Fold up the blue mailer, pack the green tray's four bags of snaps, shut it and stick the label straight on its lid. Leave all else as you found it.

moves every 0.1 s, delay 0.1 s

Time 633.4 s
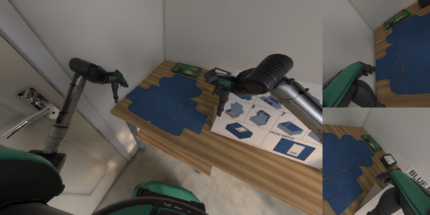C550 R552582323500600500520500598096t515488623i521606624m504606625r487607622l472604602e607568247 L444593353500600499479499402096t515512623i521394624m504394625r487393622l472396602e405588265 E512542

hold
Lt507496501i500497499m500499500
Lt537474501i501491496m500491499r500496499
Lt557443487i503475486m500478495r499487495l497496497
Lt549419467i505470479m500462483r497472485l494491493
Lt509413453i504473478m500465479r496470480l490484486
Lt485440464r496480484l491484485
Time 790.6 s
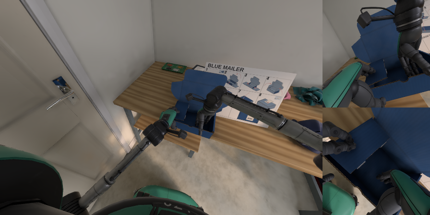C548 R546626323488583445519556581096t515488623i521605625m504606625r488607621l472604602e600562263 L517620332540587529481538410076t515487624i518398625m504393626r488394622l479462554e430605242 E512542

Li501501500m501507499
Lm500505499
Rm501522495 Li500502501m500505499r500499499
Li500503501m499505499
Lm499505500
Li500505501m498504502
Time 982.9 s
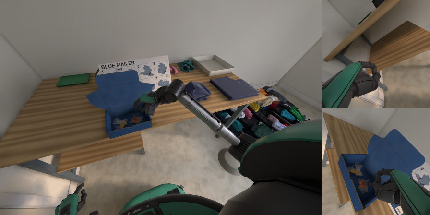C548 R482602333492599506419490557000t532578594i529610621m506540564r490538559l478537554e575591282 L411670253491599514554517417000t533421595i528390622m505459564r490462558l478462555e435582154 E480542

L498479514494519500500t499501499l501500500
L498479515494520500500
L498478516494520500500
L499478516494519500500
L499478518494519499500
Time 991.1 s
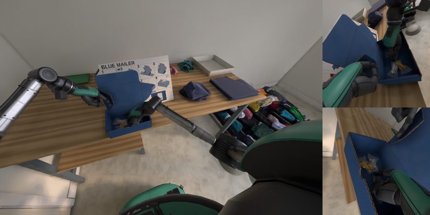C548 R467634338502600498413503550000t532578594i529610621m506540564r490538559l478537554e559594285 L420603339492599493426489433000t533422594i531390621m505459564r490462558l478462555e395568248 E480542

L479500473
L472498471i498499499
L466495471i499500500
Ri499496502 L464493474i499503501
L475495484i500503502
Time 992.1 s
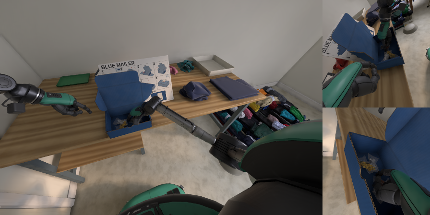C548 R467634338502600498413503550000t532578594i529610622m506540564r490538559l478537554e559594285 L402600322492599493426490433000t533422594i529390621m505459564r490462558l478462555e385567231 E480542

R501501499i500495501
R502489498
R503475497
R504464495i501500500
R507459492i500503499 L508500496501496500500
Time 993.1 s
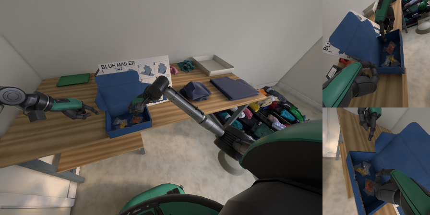C548 R477606334505600497412506548000t532578594i529610621m506540564r490538559l478537554e564590290 L415602317496600495444494418000t533422594i529390621m505459564r490462558l478462555e384569223 E480542

R545488523500490502500 L538504497501484498500
R546491526501490503500 L541505515499489499500
R546491527501490503500 L544507529498493500500
R546491527501490502500 L544509534498494501500
R540492532500488500500 L536520529499495501500
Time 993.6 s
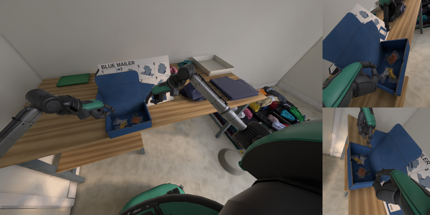C548 R497601345501600499406502533000t532578594i529610621m506540564r490538559l478537554e580583290 L434604321499600495462495408000t533422594i529390621m505459564r490462558l478462555e389576228 E480542

R530494542499485496500 L523535520
R518496549499483494500 L511548512
R509499551499484493500 L504552507
R500505548500489495500 L501547504
R490511543500495497500 L500535502
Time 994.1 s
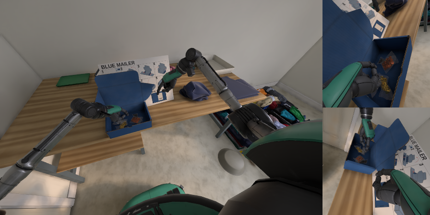C548 R512598369509600498401509506000t532578594i529610621m506540564r490538559l478537554e575573302 L445624330498600493466493406000t533422594i529390621m505459564r490462558l478462555e400583236 E480542

R481514533 L500526500
R476512522 L499523499500500501500e502503498
R474509509 L499518499
R474505499 L499512498
R482504492 L499511498
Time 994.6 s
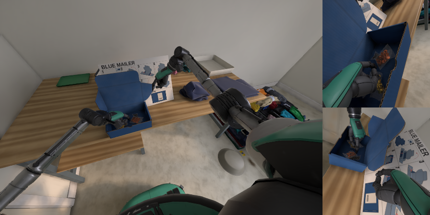C548 R502603382510599498401510503000t532578594i529610621m506540564r490538559l478537554e557565312 L445634332499600496466496406000t533422594i529389621m505459564r490462558l478462555e402586235 E480542

R495503489 L499510500497500501500
R504502487 Li499503501
R507501485
R506501484
R505501485 L499509498
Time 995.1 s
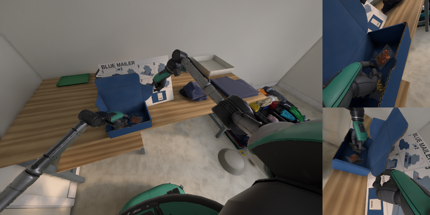C548 R500604374510599499401510504000t532578594i528610621m506540564r490538559l478537554e560570309 L445635332500600498465498406000t533422594i529390621m505459564r490462558l478462555e402586234 E480542

R501500485
R497499485
R493499484i503500500
R491499486
R488499487i504502499
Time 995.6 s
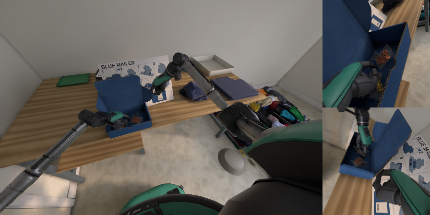C548 R499604366510599500401510504000t532578594i526607622m506540564r490538559l478537554e566574305 L445635332500600497466498406000t533422594i529390621m505459564r490462558l478462555e401586234 E480542

R486499488i504503499
R485500489i504505498 Li499502501
R484500491i504505498
R482500494i504505498
R481500497i503505498
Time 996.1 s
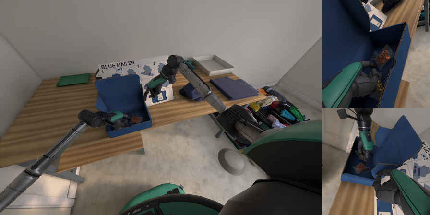C548 R493603360510599499401510504000t532578594i529608622m506540564r490538559l478537554e565576303 L445635332500600497466497406000t533422594i529390621m505459564r490462558l478462555e401586234 E480542

R481501500i502505498
R481501502
R482500506i500505498 Li500503502
R484498509
R495499507i499504498
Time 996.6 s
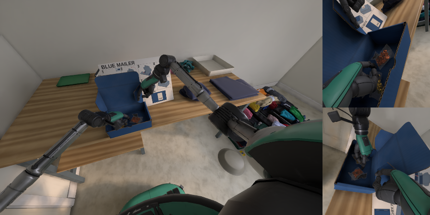C548 R484603361510599499401510503000t532578594i531610621m506540564r490538559l478537554e558576305 L445635332500600497466497406000t533422594i529389621m505459564r490462558l478462555e402586234 E480542

R512500499i499503498
R528501494i498502499 Li499504501
R537499495
R531498497i498501500 Li499503501
R516499499i499499501 L499509499i499503501
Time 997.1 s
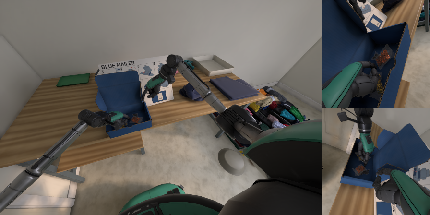C548 R494602359510599500401510504000t532578594i529613620m506540564r490538559l478537554e564577303 L445635332500600497466498406000t533422594i529390621m505459564r490462558l478462555e401586234 E480542

Ri500497501
R499501502500500499500i500497501
hold
hold
R500501501
R511499502
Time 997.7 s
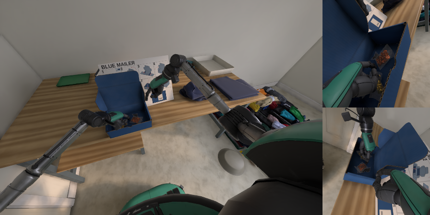C548 R496602359511599500401511504000t532578594i529610621m506540564r490538559l478537554e567577302 L445635332500600497466498406000t533422594i529390621m505459564r490462558l478462555e402586234 E480542

R530495504
R534494505 Li499503501
R520496503
hold
hold
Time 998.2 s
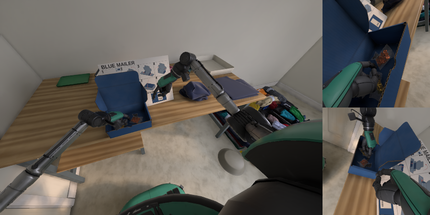C548 R506600360510599500401510504000t532578594i528610621m506540564r490538559l478537554e574576301 L445635332500600497466497406000t533422594i528390621m505459564r490462558l478462555e401586234 E480542

hold
hold
R501501502
R501502503
Li499504501
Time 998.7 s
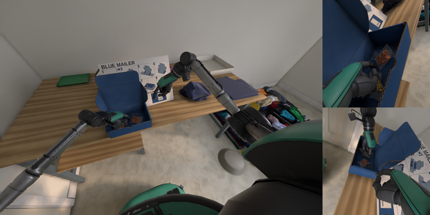C548 R506600360511599500401511504000t532578594i528610621m506540564r490538559l478537554e574576301 L445635332500600497466497406000t533422594i529390621m505459564r490462558l478462555e402586234 E480542

hold
Li499504502
Li499505502
hold
Li499504502
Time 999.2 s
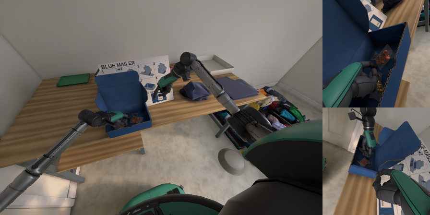C548 R507600360511599500401511504000t532578594i528610621m506540564r490538559l478537554e574575301 L445635332500600497466497406000t533422594i529390621m505459564r490462558l478462555e402586234 E480542

hold
hold
hold
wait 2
R501492494500507502500 L499509498496499502500
R502483486501515504500 L500510498496497502500
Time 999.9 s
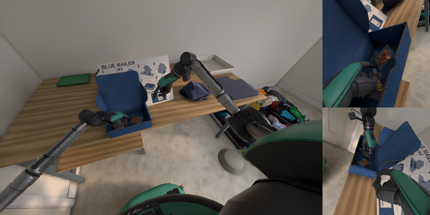C548 R507600360511599500401511504000t532578594i528610621m506540564r490538559l478537554e574575301 L445635332500600497466498406000t533422594i529390622m505459564r490462558l478462555e402586234 E480542

R502479482501518506500 L501510497496496502500
R500479483501518506500 L501510497496496502500
R495479485500518505500 L500510497496497502500
R489478487500518504500 L500510498497497502500i499504501
R480475490501518503500 L500510498497496502500
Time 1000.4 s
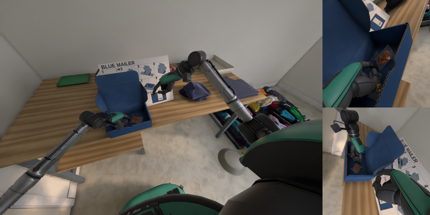C548 R506590352501600500406501533000t532578594i528610621m506540564r490538559l478537554e582578294 L446635331500600498470499405000t533422594i529390622m505459564r490462558l478462555e402587233 E480542

R472470492501519503500 L500509497496496502500
R466469494501519503500 L500509497496496502500
R465470495501518503500 L500509498
R464470496502518502500 L500509498496498502500
R463470497502518502500
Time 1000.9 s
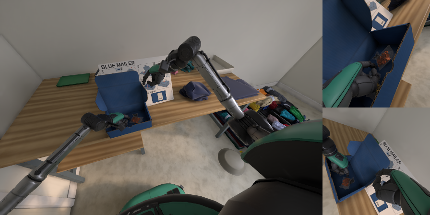C548 R492575347496600503422495562000t532578594i529610621m506540564r490538559l478537554e573577300 L447635331501600500476500403000t533422594i529390621m505459564r490462558l478462555e403588232 E480542

R460471504499514500500
R459474513496508498500 Li498505502
R463481524496503497500
R471492530496501497500
R482507526
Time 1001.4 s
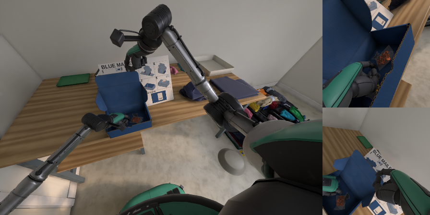C548 R473561351498600502436497577000t532578594i529610621m506540564r490538559l478537554e551567311 L447635331501600500477500403000t533422594i529390621m505459564r490462558l478462555e403588232 E480542

R491520518
R498528509
R501528501 Li499505502
R504520492
R506510484
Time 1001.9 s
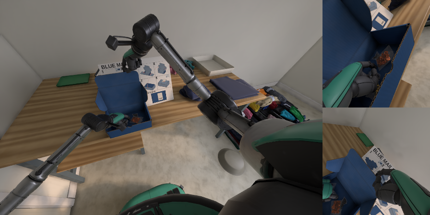C548 R468569358500600500436500577000t532578594i529610621m506540564r490538559l478537554e547568310 L447635331501600500476500403000t533422594i528390621m505459564r490462558l478462555e403588231 E480542

R508503481
R508502480
R507503480 Li499506502
R507503480
R508504481i501499501
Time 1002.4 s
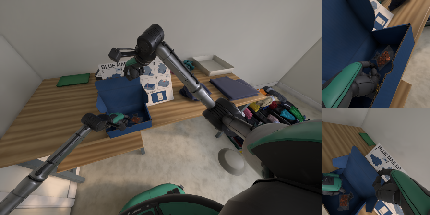C548 R471572347499600500436499577000t532578594i528611621m506540564r490538559l478537554e553573307 L447635331501600500477500403000t533422594i529390621m505459564r490462558l478462555e403588232 E480542

R508506481501500500500
R507508480
R507510480501500501500
R507513481503500502500i500497501
R507517482505499504500i501495502
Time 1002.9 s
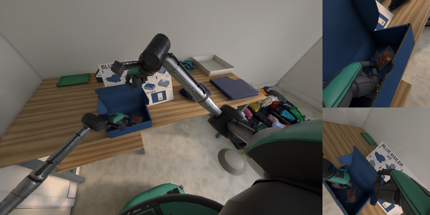C548 R475575337498600502437497577000t532578594i529615620m506540564r490538559l478537554e559578303 L447635331501600500477500403000t533422594i529390621m505459564r490462558l478462555e403588231 E480542

R506521483507499505500
R505526486508499507500
R504530491510500508500i502490504
R502533497512500510500i502489505
R499532504514499510500i501488505
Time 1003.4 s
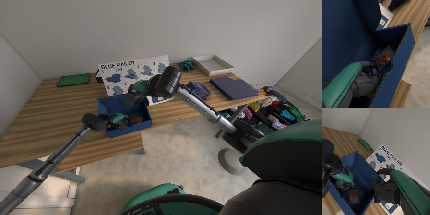C548 R478584330485597517439477576000t532578594i529618618m506540564r490538559l478537554e573586292 L447635331501600500477500403000t533422594i529390621m505459564r490462558l478462555e403588232 E480542

R496530510514499510500i500486505 Li499506503
R494526516514500510500i499487504
R493524521514501511500i499490503 L498509499496500501500
R492521525514501511500i498493502
R493517524512500509500 Li499507502
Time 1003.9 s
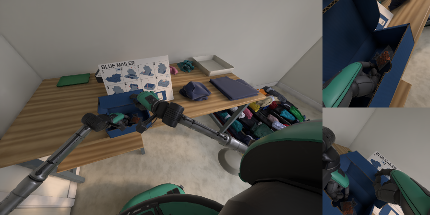C548 R475595335465584542447445565000t532578594i531607622m506540564r490538559l478537554e584591276 L447635331501600500477500403000t533422594i528390622m505459564r490462558l478462555e403588232 E480542

R498501509504500503500i497495501
R506483494496500496500 Li500506502
R515476489490500490500i497496501
R522480493486499488500i498498501
R527485499485497487500i498499501 Li499505501
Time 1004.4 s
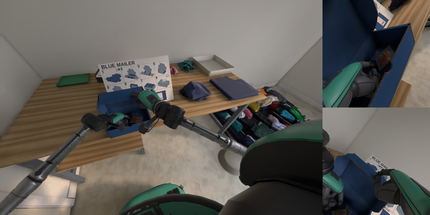C548 R475593337460579546449439561000t532578594i529605622m506540564r490538559l478537554e586590276 L447635331501600500477501403000t533422594i529390622m505459564r490462558l478462555e403588231 E480542

R527488502486497487500i499500500
R518492502490498491500
Ri500501500 Li499506502
Ri500501500
R500501502500500500500
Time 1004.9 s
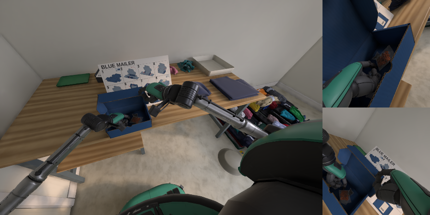C548 R487587335476593527438463569000t532578594i527606622m506540564r490538559l478537554e592579285 L447635331501600500477501403000t533422594i529390621m505459564r490462558l478462555e403588231 E480542

Ri501501500
hold
R501500502499500499500i501501500
R511496503494499495500 Li499507503
R521491504488497490500i501501499
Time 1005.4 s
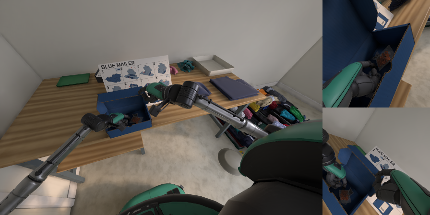C548 R487587335476593527438464569000t532578594i528609622m506540564r490538559l478537554e592579285 L447635331501600500477501403000t533422594i529390621m505459564r490462558l478462555e403588231 E480542

R527488505485497487500
R526488505486497487500
R516492503491498492500
R506497502496499497500
hold
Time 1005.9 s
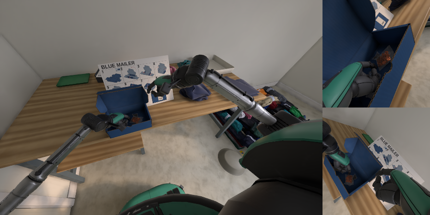C548 R499582336493600507430490571000t532578594i529610621m506540564r490538559l478537554e594570291 L447635331501600501477501403000t533422594i529390622m505459564r490462558l478462555e403588231 E480542

hold
hold
Re494510497
Re485523494
Re478531491
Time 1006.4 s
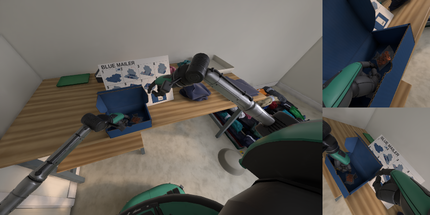C548 R499582336494600506430491571000t532578594i529610621m506540564r490538559l478537554e593571291 L447635331501600501477501403000t533422594i529390622m505459564r490462558l478462555e403588231 E480542

R500501501e475532490
R500501501e472531489
Re470529488
R500502501e468526488
Re477517491 Li498506502
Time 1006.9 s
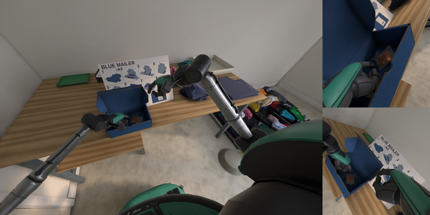C548 R499582336493600506430491571000t532578594i529610621m506540564r490538559l478537554e580587286 L447635331501600501477501403000t533422594i529390622m505459564r490462558l478462555e403588231 E480542

hold
hold
hold
Le506504502
Le515512499
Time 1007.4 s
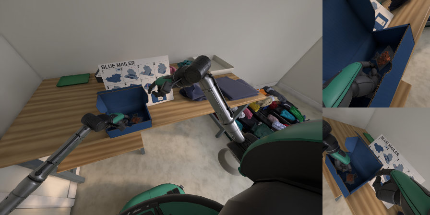C548 R499582336493600506430491571000t532578594i529610621m506540564r490538559l478537554e574591283 L447635331501600501476501403000t533422594i528390621m505459564r490462558l478462555e403588231 E480542

Le524518496
Li499506502e530520495
Le532519496
Le531516497
hold
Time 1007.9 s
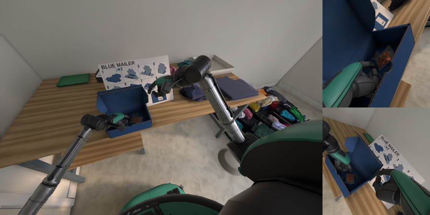C548 R499582336493600506430491571000t532578594i529610621m506540564r490538559l478537554e574591283 L447635331501600501477501403000t533422594i529390621m505459564r490462558l478462555e414596228 E480542

hold
L498509498
hold
Li499507502
R500502503499501502500 L499505498
R501507510496503508500 L499494496
R502513516494505514500 L499480494
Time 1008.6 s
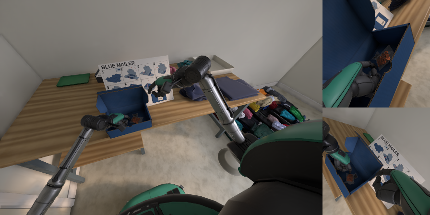C548 R499583336493600506430490571000t532578594i529610621m506540564r490538559l478537554e575591283 L447635331501600500477501403000t533422594i529389621m505459564r490462558l478462555e418599227 E480542

R503515518494506516500 L499464493i499506502
R504515518494507517500 L498456489i501497499
R503515518494507517500 L496454485i501494498
R503515518494507517500 L490457481498500499500
R502515518494507516500 L478468475497499495500e487497488
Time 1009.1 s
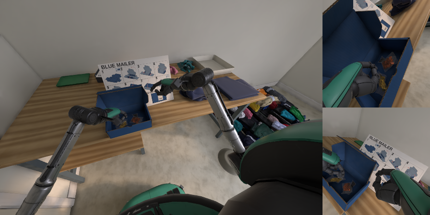C548 R499590345466594497442482580000t532578594i529610621m506540564r490538559l478537554e573597273 L446618325500600498477498403000t533422594i528393622m505459564r490462558l478462555e415597228 E480542

R501515518494507516500 L468479470497499492500i500499500
R500514518494506517500 L463486467497499490500
R500513517494507517500 L461488471497498490500
R499513516493507517500 L462491481498495489500
R494512515494506515500 L465492492500492487500
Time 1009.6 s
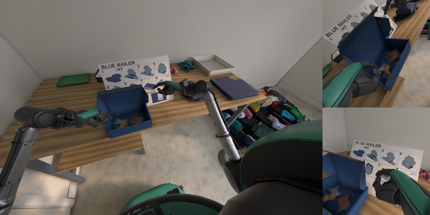C548 R499596354439579492459476588000t532578594i529610621m506540564r490538559l478537554e568601267 L432607311513599494479497402000t533422594i529390621m505459564r490462558l478462555e407595217 E480542

R484508513497504509500 L467493501502490487500
R478504509 L468494506502489487500
R484501505500501501500 L468494507502489487500
L472494509504489486500
L483497513507489486500
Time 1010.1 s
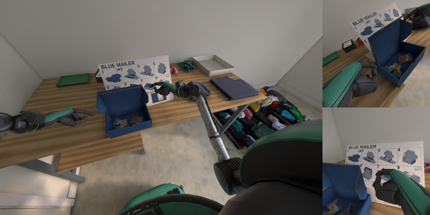C548 R492599359428569492467476591000t532578594i529610621m506540564r490538559l478537554e561603267 L417603311534594499494502400000t533422594i529390621m505459564r490462558l478462555e406595212 E480542

L493501516509488487500
L498502517509488487500e523512502
L498502518510489487500
L500502519510489487500
L503502520509490488500
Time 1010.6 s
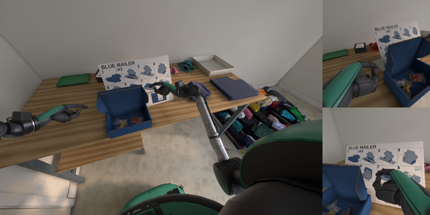C548 R491599360427568492468476592000t532578594i529610621m506540564r490538559l478537554e561603267 L411602320555580523518515403000t533422594i529390621m505459564r490462558l478462555e414599213 E480542

L510500523506493492500
R498499499 L517499524503497496500
R491499496498500499500 L521499517500499499500
R484498492497500499500 L521499509497499499500
R481497490496500499500e498500503 L520498505496499499500
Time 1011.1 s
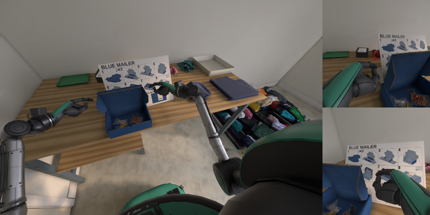C548 R490599359428569492468477592000t532578594i529610621m506540564r490538559l478537554e560603267 L417602332562570535530520407000t533422594i529390621m505459564r490462558l478462555e422602218 E480542

R481497490497500499500e503499505 L520497504497500499500
R483499491497500499500e501499503 L520498503498500499500
R485499490 L519499501e499500497
R488501487502500500500 L517502497501500501500e495500489
R493505485505500501500 L513504493505500502500e500502483
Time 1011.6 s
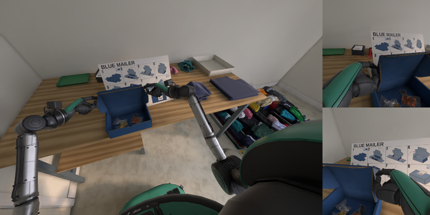C548 R481598354429569488467483593000t532578594i529610621m506540564r490538559l478537554e559603267 L427601333563571532531515406000t532422594i529390621m505459564r490462558l478462555e424602219 E480542

R499507485509500503500 L510507489509500503500
R503508487510500504500t501499501 L507508488510501504500
R503505492507499502500i500499501 L504505492506501503500t501500501
R501502497
R499501500500500500500
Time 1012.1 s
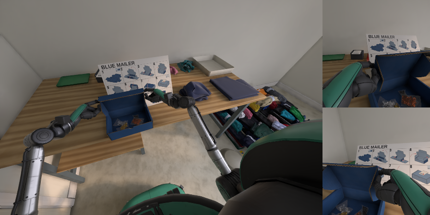C548 R480601348426567497468470590000t533579594i529611621m506540564r490538559l478537554e561605258 L431604330560569540530527409000t532422594i528389621m505459564r490462558l478462555e426604210 E480542

R499501500t500499502i500498501 L500501500500500500500t500500501i501502501
hold
hold
Rt500499502
Ri500499500
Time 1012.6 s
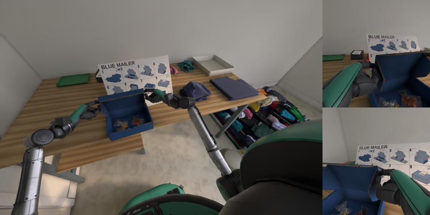C548 R480601348426567497469469590000t533578594i529611621m506540564r490538559l478537554e561605257 L431604329560569541530528409000t533422594i529389621m505459564r490462558l478462555e426604209 E480542

R500500501 L499500501i500502500
R503500505t501498502 L494500502
R508500509i500499500 L488500502i500502500
R514498513 L481498500
R520496514t500501499 L476496497i500499500
R526494514i500501500 L471495494
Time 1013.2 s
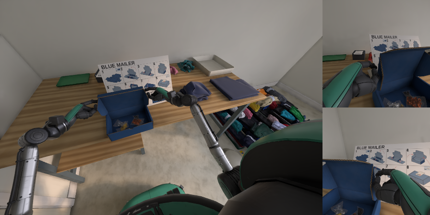C548 R483601351426567497468470590000t533577596i529609621m506540564r490538559l478537554e563604260 L427604330560569540530528409000t533422595i529392621m505459564r490462558l478462555e424603210 E480542

R526493513502498501500 L472493493502502500500
R515491510507493502500 L483490497506507502500
R504490506511488503500 L494488502510511504500
R499489505513485503500 L498488504513513505500
R499489504513485504500 L499488504513514505500
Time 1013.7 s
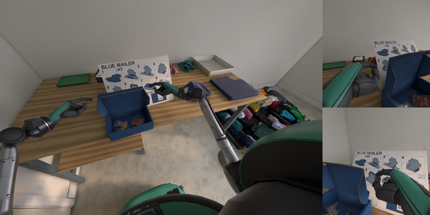C548 R492597357425566495459459582000t533578595i529610621m506540564r490538559l478537554e569601265 L417599328562567541518538409000t533422595i529390621m505459564r490462558l478462555e417601211 E480542

R499488504513485504500 L499488503513514506500
R499489504513486504500 L499488503513514506500
R499489504513485504500 L499488504513514505500
R498489504513485504500 L500488504513514505500
R498489504513485504500 L500488504513514505500
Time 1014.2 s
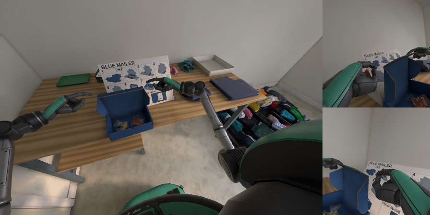C548 R491591359423562489443439556000t533578595i529610621m506540564r490538559l478537554e567599274 L416593330565564540492559420000t533422595i529390621m505459564r490462558l478462555e414598218 E480542

R498489504513486504500 L500488504512514505500
R498489503513486504500 L499488504512515505500
R498488503513485503500 L499488503513515505500
R498488504513485503500 L499487504513514505500
R499488505513485504500 L500487504512514505500
